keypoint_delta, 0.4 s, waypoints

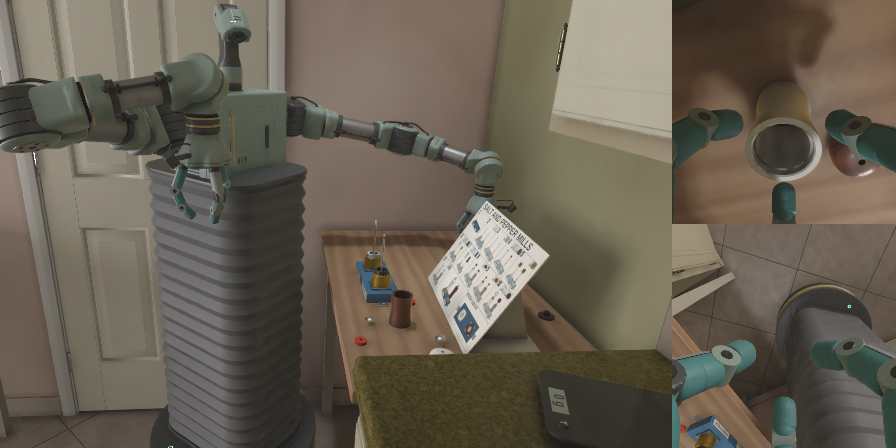R -233 281 857, 0 100 0, -61 0 80, 43, tips 0 -30 147, 26 14 146, -26 15 146. L 473 522 1410, 0 100 0, 35 0 -94, 62, tips 0 39 147, 34 -19 147, -34 -20 147. Base. Camera 605, 1 33 95, 100 -4 0

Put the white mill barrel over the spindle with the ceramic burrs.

R500500500502500497497500504t500500500i501500500m499500500 L500514500502499495499499503t500500500i500500500m500500500 B500500500
